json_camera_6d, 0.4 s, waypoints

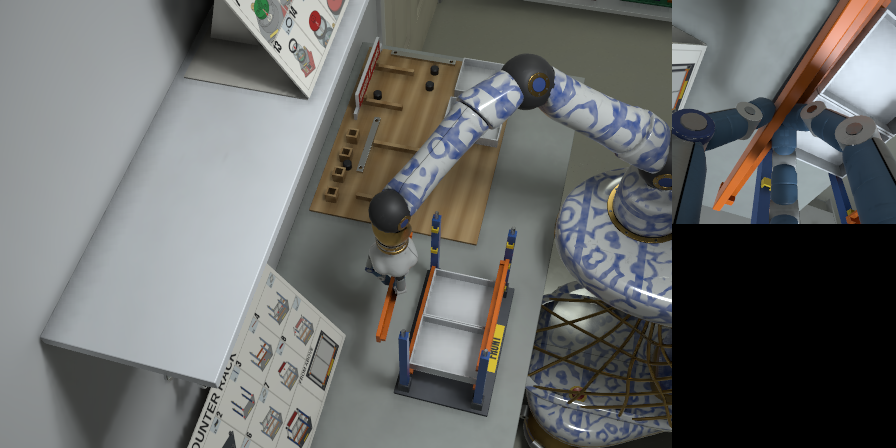R 117 113 1691, 9 53 84, 96 17 -22, 3, tips 0 -15 146, 5 3 145, -6 4 145. Base. Camera 1684, -8 -54 -84
{"arm": {"position": [0.117, 0.113, 1.691], "rotation": [0.258, -0.828, 0.498, 0.962, 0.169, -0.216], "gripper": 0.003, "thumb": [0.000, -0.015, 0.146], "index": [0.005, 0.003, 0.145], "middle": [-0.006, 0.004, 0.145]}, "base": [0.000, 0.000, 0.000]}

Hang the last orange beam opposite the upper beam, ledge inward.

{"arm": {"position": [0.126, 0.123, 1.695], "rotation": [0.187, -0.835, 0.517, 0.978, 0.108, -0.179], "gripper": 0.000, "thumb": [0.000, -0.002, 0.139], "index": [-0.010, -0.006, 0.134], "middle": [0.010, -0.006, 0.134]}, "base": [0.000, 0.000, 0.000]}
